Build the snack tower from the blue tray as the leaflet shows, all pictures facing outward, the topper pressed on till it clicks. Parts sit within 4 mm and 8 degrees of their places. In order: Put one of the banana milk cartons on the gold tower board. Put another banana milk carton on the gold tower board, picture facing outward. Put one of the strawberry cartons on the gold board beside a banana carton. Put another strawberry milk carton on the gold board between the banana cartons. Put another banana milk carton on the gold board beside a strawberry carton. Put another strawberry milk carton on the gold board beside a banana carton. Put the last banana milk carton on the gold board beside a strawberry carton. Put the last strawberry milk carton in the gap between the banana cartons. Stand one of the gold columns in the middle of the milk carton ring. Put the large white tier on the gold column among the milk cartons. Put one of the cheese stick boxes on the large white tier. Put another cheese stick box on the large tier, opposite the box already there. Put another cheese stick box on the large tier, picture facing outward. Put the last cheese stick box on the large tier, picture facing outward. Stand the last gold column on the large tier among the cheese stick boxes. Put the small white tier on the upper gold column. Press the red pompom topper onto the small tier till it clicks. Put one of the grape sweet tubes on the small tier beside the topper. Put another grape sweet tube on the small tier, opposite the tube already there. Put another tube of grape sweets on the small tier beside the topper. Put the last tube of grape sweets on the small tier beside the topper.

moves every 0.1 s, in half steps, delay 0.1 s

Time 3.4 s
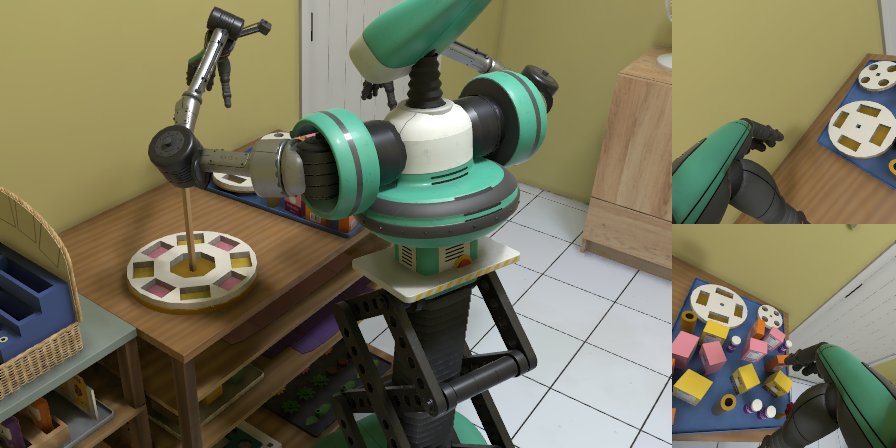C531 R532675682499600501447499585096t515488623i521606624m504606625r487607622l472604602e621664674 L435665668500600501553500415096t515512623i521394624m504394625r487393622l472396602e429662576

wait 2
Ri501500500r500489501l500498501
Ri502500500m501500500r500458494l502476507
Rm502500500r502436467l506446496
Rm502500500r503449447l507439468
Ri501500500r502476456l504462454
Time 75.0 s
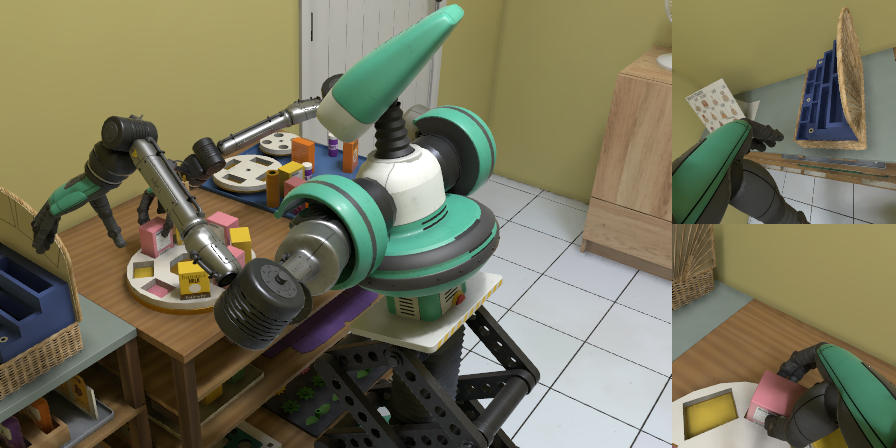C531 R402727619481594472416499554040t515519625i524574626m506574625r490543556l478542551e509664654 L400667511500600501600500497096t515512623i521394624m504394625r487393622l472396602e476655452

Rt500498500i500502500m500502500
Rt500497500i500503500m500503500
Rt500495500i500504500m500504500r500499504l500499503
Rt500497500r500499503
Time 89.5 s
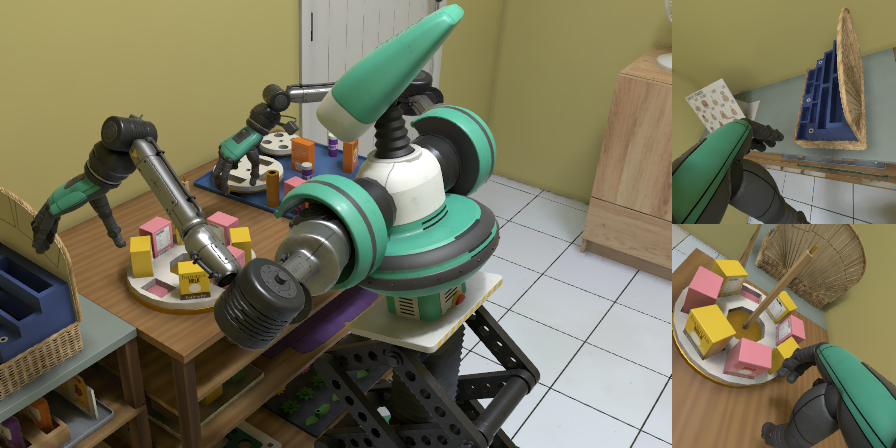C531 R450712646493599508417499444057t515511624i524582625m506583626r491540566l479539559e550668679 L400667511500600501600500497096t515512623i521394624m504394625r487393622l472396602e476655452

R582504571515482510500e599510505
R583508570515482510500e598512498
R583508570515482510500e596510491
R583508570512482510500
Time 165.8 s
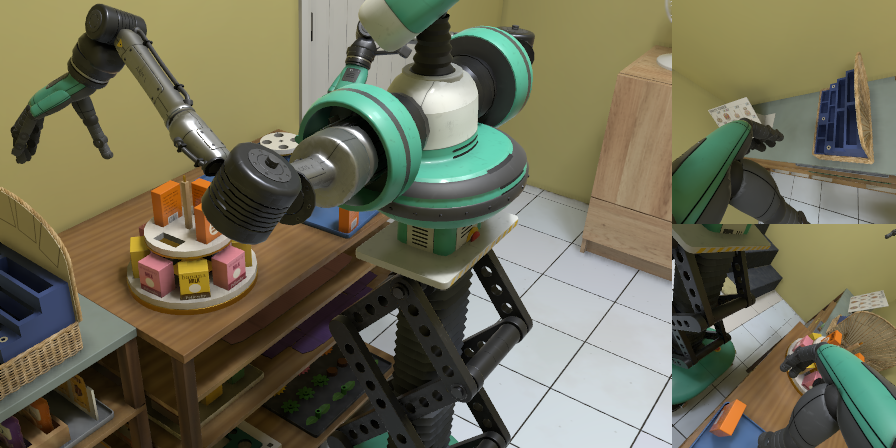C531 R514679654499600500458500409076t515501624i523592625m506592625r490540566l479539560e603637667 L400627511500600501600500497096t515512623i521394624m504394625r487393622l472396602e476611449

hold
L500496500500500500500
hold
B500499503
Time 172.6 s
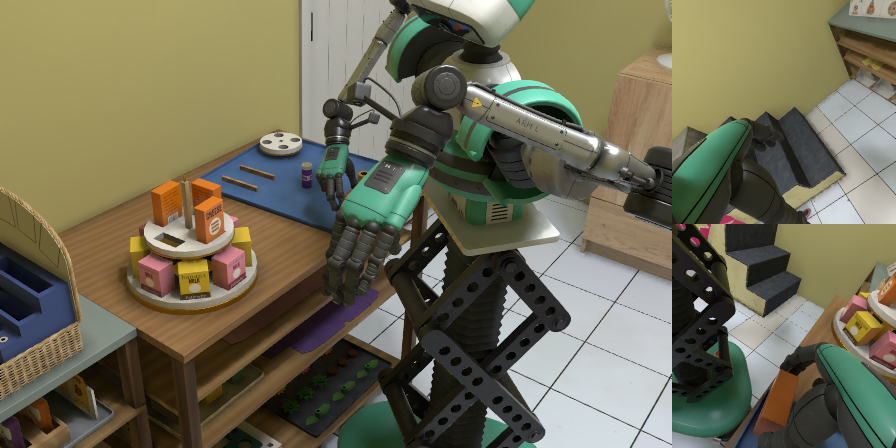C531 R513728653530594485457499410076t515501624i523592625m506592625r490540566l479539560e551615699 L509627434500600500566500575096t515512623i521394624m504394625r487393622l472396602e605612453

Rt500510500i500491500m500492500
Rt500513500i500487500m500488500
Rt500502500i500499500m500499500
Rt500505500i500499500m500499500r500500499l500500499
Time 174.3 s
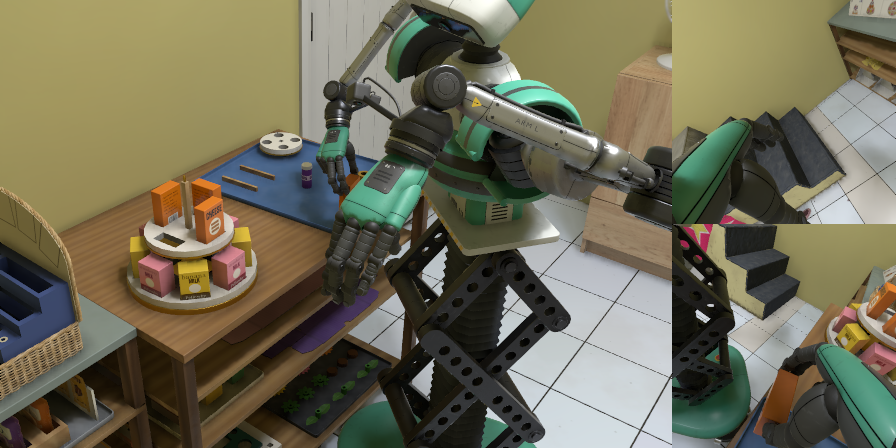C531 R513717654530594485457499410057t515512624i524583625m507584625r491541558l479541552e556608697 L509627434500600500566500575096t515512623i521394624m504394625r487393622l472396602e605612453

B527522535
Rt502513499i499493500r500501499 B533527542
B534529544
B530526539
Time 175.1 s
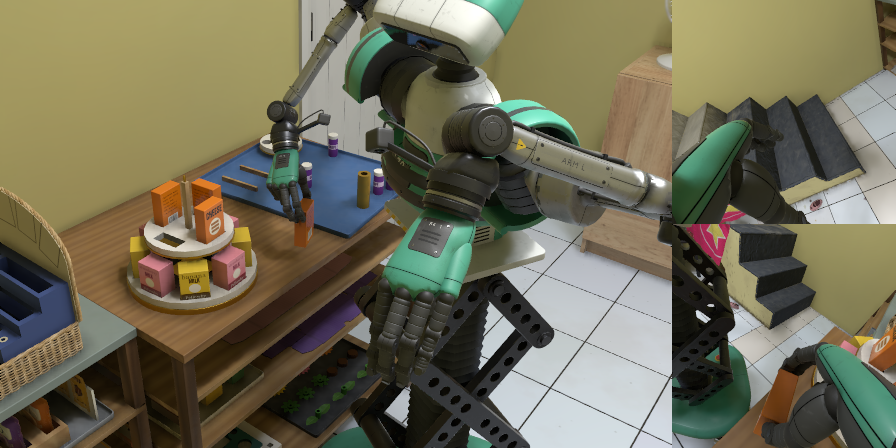C531 R486716622532594491473500404057t516512625i524584625m507584625r490542556l478542551e522608673 L519628404500600501552499585096t515512623i521394624m504394625r487393622l472396602e611612441

hold
hold
hold
hold
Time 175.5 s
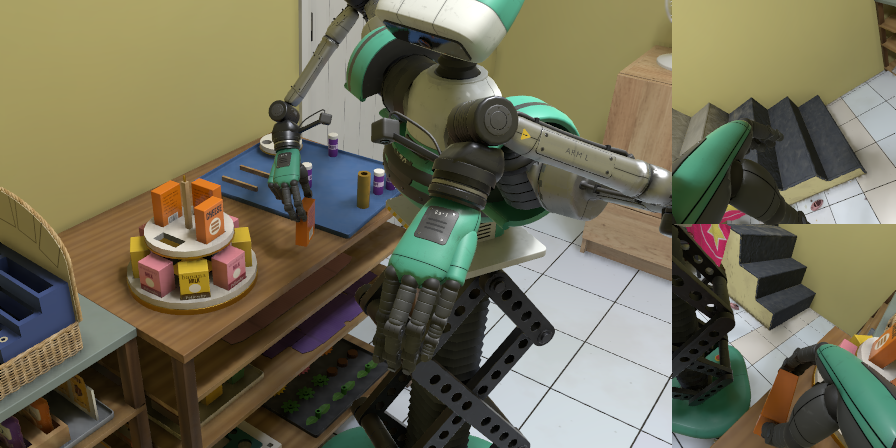C531 R486717623532594491473499404057t516512625i524584625m507584625r490542556l478542551e522608673 L520627407499600500552500585096t515512623i521394624m504394625r487393622l472396602e611612441

hold
hold
hold
hold
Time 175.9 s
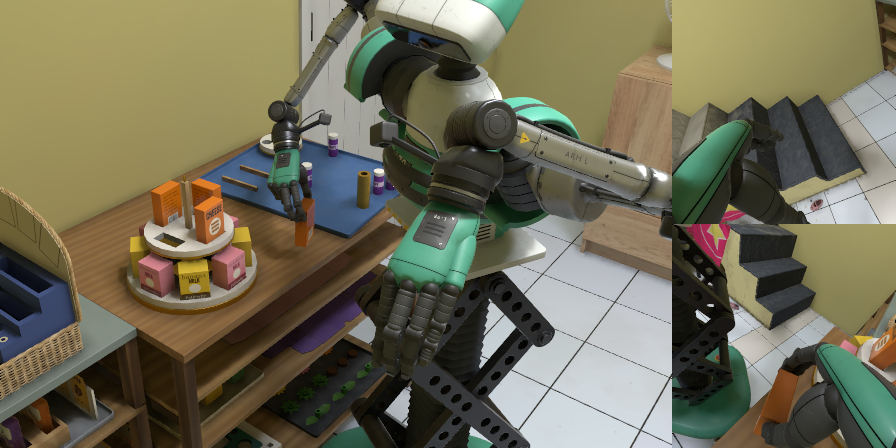C531 R486717623532594491473499404057t516512625i524584625m507584625r490542556l478542551e522608673 L520627406499600500552500585096t515512623i521394624m504394625r487393622l472396602e611612441

R490482493500494500500
R479464487500488503500
R467450476500482503500
R460444466500476503500
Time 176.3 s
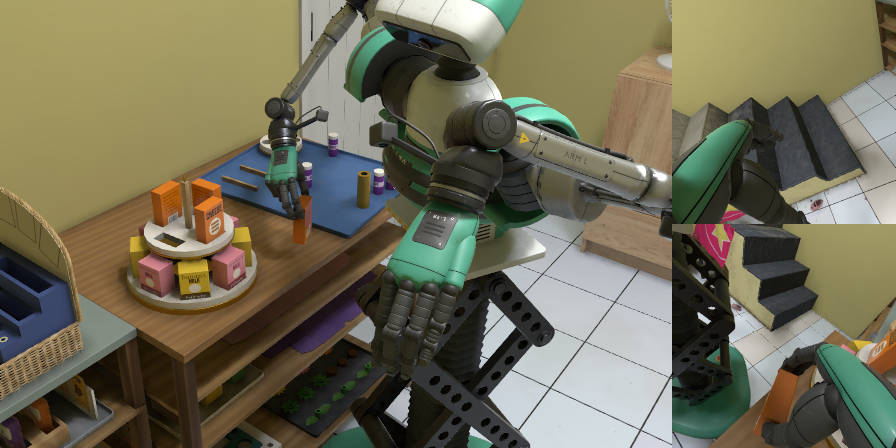C531 R484713622531595492477499403057t516512625i524584625m507584625r490542556l478542551e522607673 L520627406500600500552500585096t515512623i521394624m504394625r487393622l472396602e611612441

R452440452497470503500
R449438441497468503500
R449440432497466503500t500513499r500501499
R451444428498466504500
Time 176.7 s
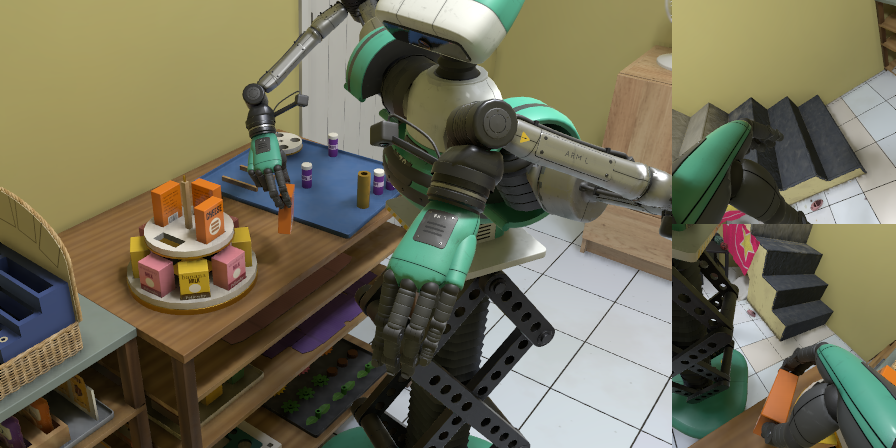C531 R475701613530595497497498400057t516512625i524584625m507584625r490542556l478542551e517610673 L520627406499600500552500585096t515512623i521394624m504394625r487393622l472396602e611612441

R451446425497466506500
R452448424496466504500
R451450425497466503500
R448452428497466503500
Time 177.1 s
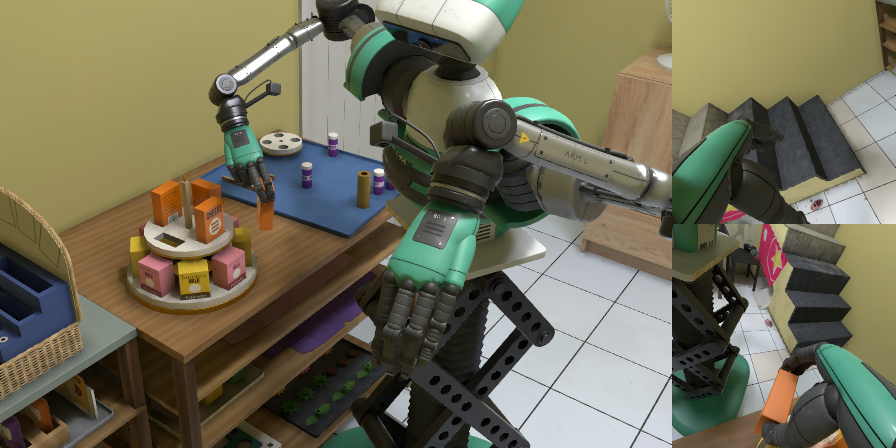C531 R465690598527596503521497402057t515512624i524583625m507584625r490543556l478542551e504622671 L520627406499600500552500585096t515512623i521394624m504394625r487393622l472396602e611612441

R445450433496466504500
R442448442496464504500
R439448453496464504500
R433450464496464501500
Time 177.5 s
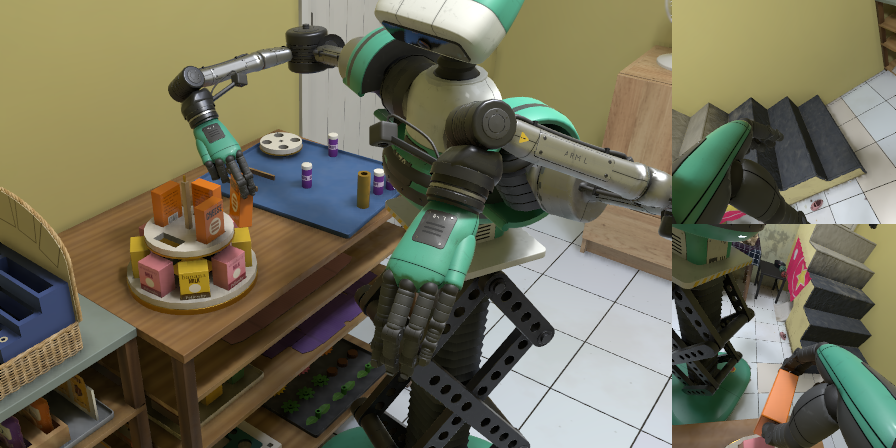C531 R454680584524597507545495411057t515512624i524583625m507584625r490543556l478542551e486639661 L520627406500600500552500585096t515512623i521394624m504394625r487393622l472396602e611612441

R425460482496464501500
R418474501494464503500e438506421
R416502519497466503500e449482435
R417530532497468503500e460472447
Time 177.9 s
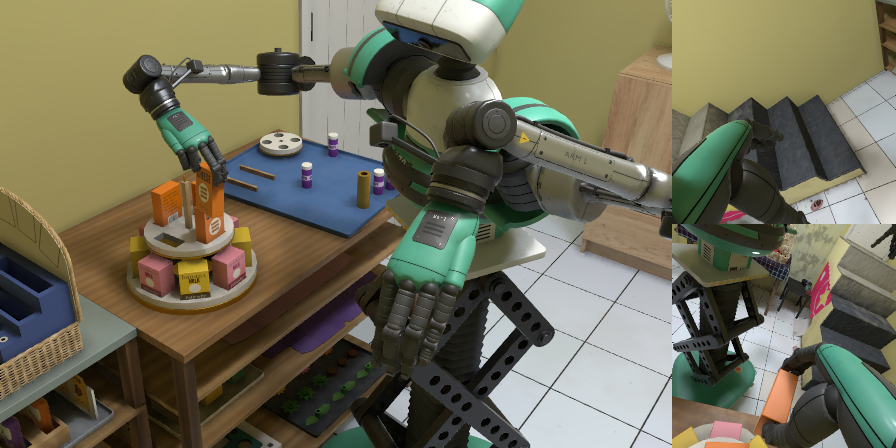C531 R439671580521597509566493425057t515512624i524583625m507584625r490543556l478542551e472645644 L520627406500600500552500585096t515512623i521394624m504394625r487393622l472396602e611612441

R425556543497472503500e469476455
R432572548497478503500e478486460
R444576548499484501500e478488460
R454572541499486501500e484492460
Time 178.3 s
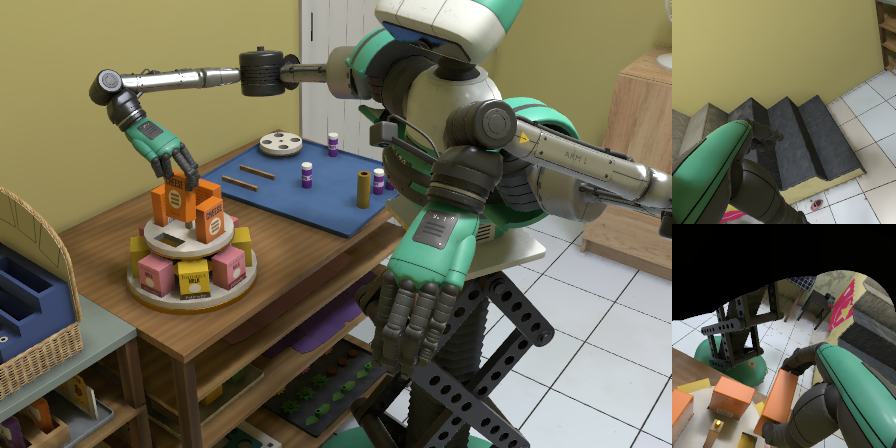C531 R423680587518598510580492440057t515512625i524583625m507584625r490543556l478542551e465641633 L520627406499600500552500585096t515512623i521394624m504394625r487393622l472396602e611612441

R471558528
R485546517500496503500
R494528508
R498512504
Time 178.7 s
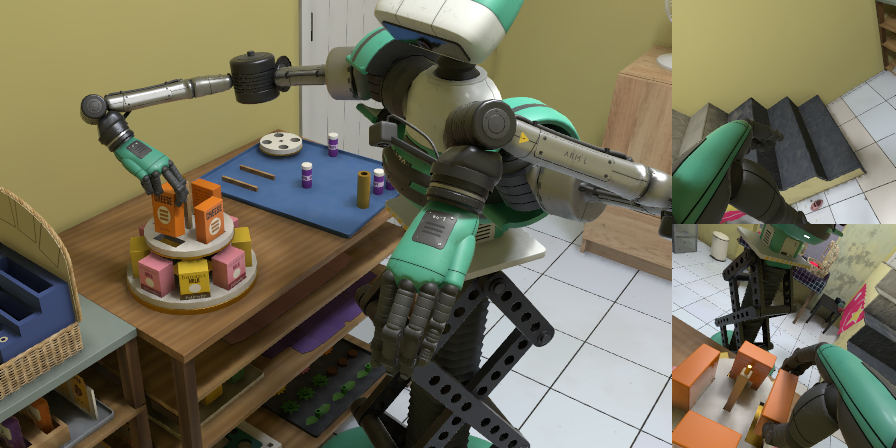C531 R417691592518598511583491445057t515512625i524583625m507584625r490543556l478542551e462641626 L520627406500600500552500585096t515512623i521394624m504394625r487393622l472396602e611612441

hold
hold
R500504503500500503500
R500510503
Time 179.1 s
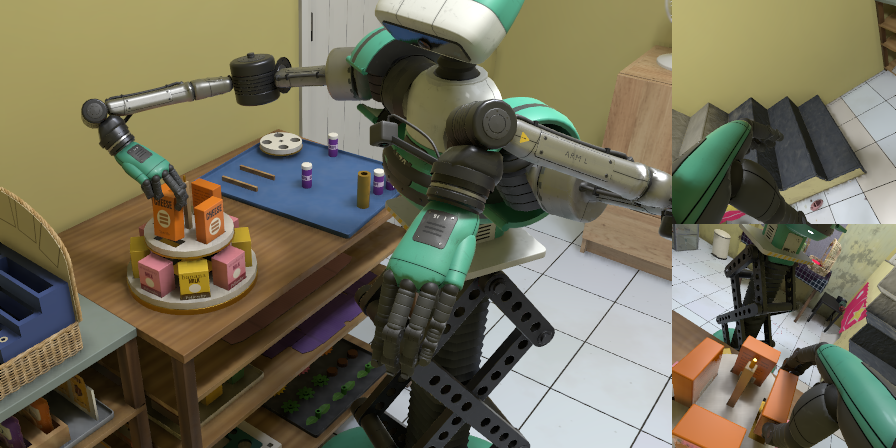C531 R416694593517598511583492446057t515512625i524583625m507584625r490543556l478542551e462641626 L520627406499600500552500585096t515512623i521394624m504394625r487393622l472396602e611612441

R500514503
R499512501
R498508504
R498504507503500500500
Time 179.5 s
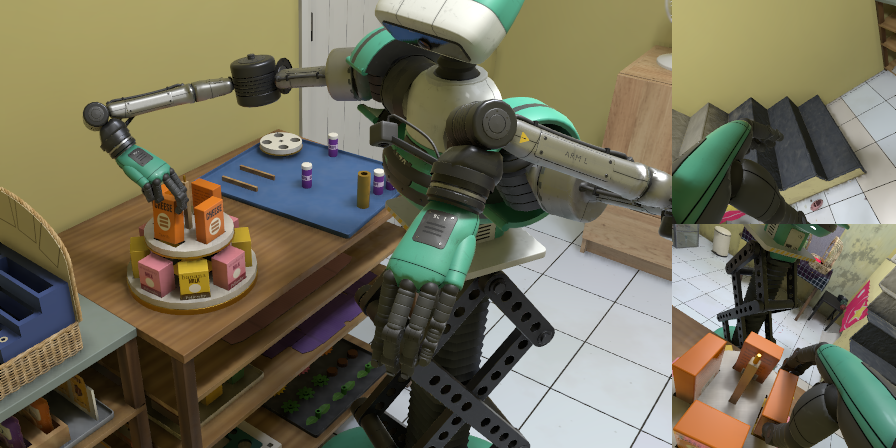C531 R416696593516598511584493446057t515512625i524583625m507584625r490543556l478542551e462642626 L520627406499600500552500585096t515512623i521394624m504394625r487393622l472396602e611612441

R499506496514500500500
R498510477527500499500
R498512472528500498500
R498510477521500499500m499495500
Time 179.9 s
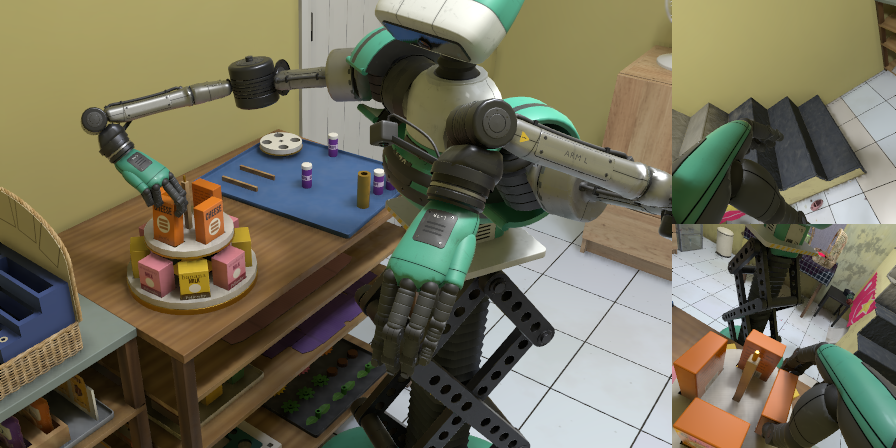C531 R416698593516597520584498445057t515512625i524583625m507584625r490543556l478542551e461642622 L520627406499600500552500585096t515512623i521394624m504394625r487393622l472396602e611612441

R499508487510500499500
R500508494504502499500
hold
hold
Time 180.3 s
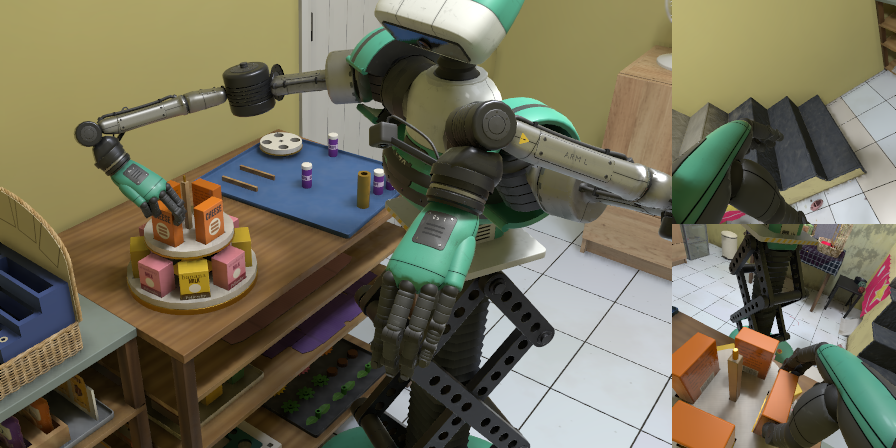C531 R415700590517594529583502444057t515512624i523584625m506584625r490543556l478542551e460643616 L520627406500600500552500585096t515512623i521394624m504394625r487393622l472396602e611612441

hold
hold
R500486503
R501474504499500501500
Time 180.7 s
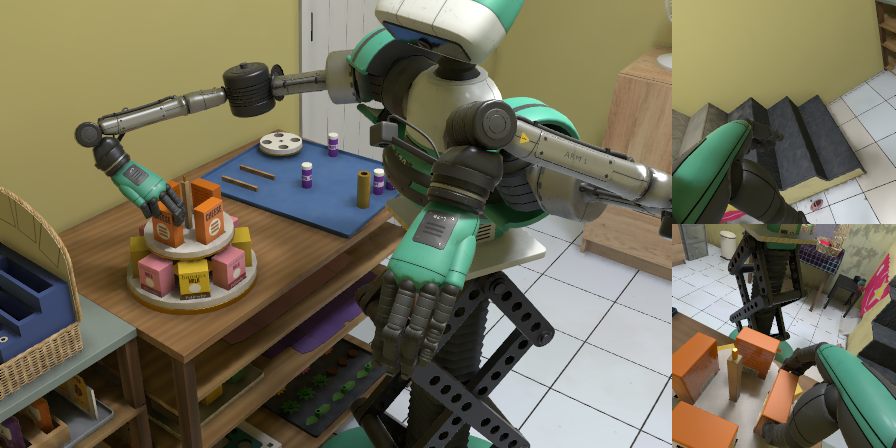C531 R415700590517594529583502444057t515512624i523584625m506584625r490543556l478542551e460643616 L520627406499600500552500585096t515512623i521394624m504394625r487393622l472396602e611612441

R500478503
hold
R500498500
hold
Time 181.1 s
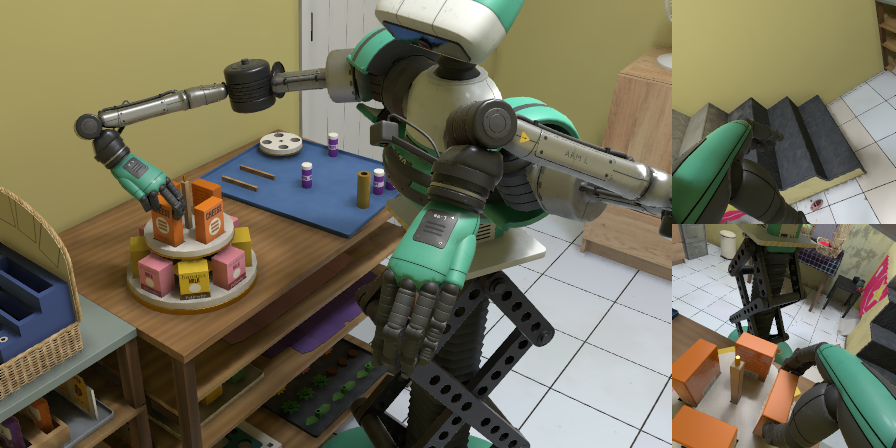C531 R415697590517594529583502444057t515512624i523584625m506584625r490543556l478542551e460642618 L520627406499600500552500585096t515512623i521394624m504394625r487393622l472396602e611612441

hold
R501496507489500500500
R501492513479500501500
R501492518473500501500
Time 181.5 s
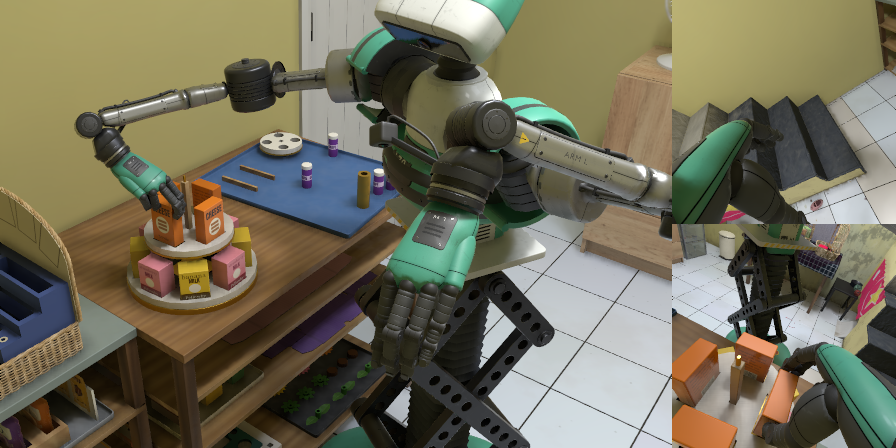C531 R416696591517596524583499444057t515512624i523584625m506584626r490543556l478542551e460642619 L520627406500600500552500585096t515512623i521394624m504394625r487393622l472396602e611612441

R501494516475500499500
R503498511483500500500
hold
R500498500
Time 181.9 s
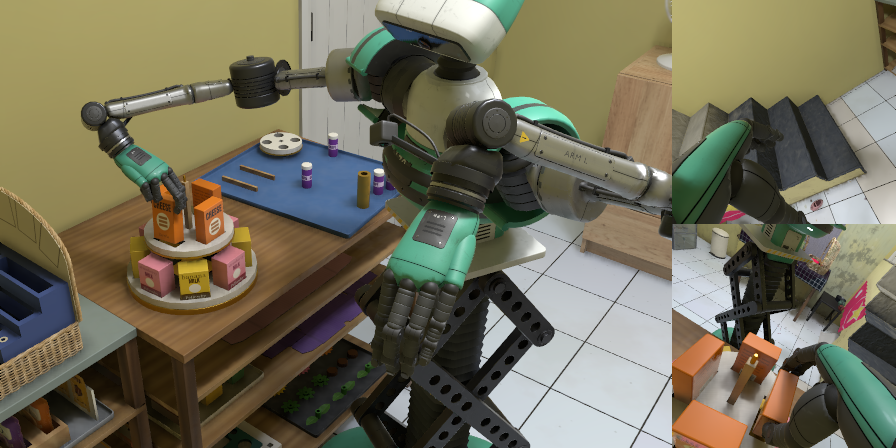C531 R416696593517598510583491445057t515512624i523584625m506584626r490543556l478542551e462643625 L520627406499600500552500585096t515512623i521394624m504394625r487393622l472396602e611612441

hold
hold
R501504499499500499500
R501510499
